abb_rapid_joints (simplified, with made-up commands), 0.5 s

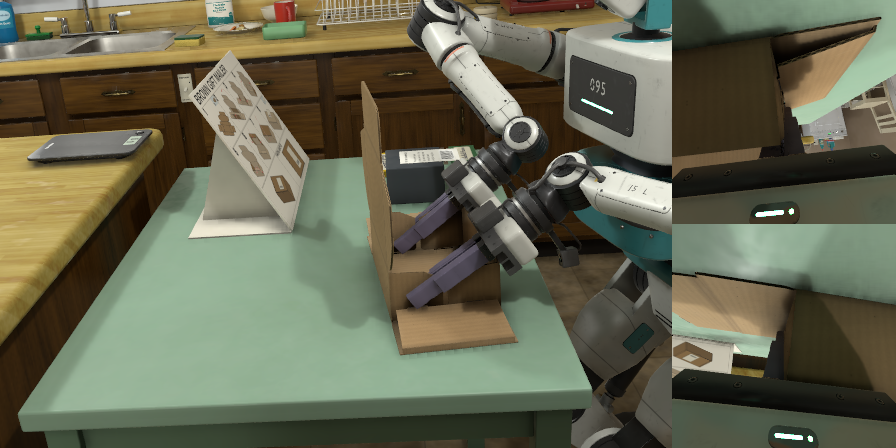R joints 112 1 -116 117 -126 88 -50, 484 -6 20, 79 -11 -60, 14 99 0, 2. L joints 76 67 -84 135 28 -66 74, 528 218 41, 83 -11 -55, 13 99 -1, 3. Torso joints 200. Base. Camera 803 1156 557, -16 -91 -38, -97 21 -8
T_ROB_R: MoveAbsJ [111.8,1.1,-116.4,117.0,-126.0,88.2,-49.7], v10, fine, tool0;
T_ROB_R: g_MoveTo 2.5;
T_ROB_L: MoveAbsJ [75.8,66.6,-83.9,135.1,28.3,-65.6,73.9], v10, fine, tool0;
T_ROB_L: g_MoveTo 2.6;
Set_torso [199.9];
Set_base [0.0,0.0,0.0];

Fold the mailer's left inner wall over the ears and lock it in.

T_ROB_R: MoveAbsJ [110.9,1.2,-117.5,116.8,-127.0,86.8,-49.9], v20, fine, tool0;
T_ROB_R: g_MoveTo 0.0;
T_ROB_L: MoveAbsJ [84.1,63.8,-80.0,131.1,49.6,-73.0,64.9], v80, fine, tool0;
T_ROB_L: g_MoveTo 25.7;
Set_base [-0.1,0.0,0.0];
